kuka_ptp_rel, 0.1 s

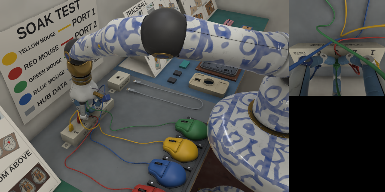R joints -41 69 -48 74 -126 -56 106, 623 144 44, 5 -2 -100, 51 86 1, 9, tips 0 -13 134, 11 5 133, -10 6 133. Torso joints 586. Base. Camera 131 616 675, 37 -66 -65, -87 -49 0

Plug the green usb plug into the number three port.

GRIP(0.0)
SET_thumb({thumb_x 0.0, thumb_y -3.0, thumb_z 1.0})
SET_index({index_x 3.0, index_y 2.0, index_z 1.2})
SET_middle({middle_x -3.1, middle_y 1.0, middle_z 1.2})
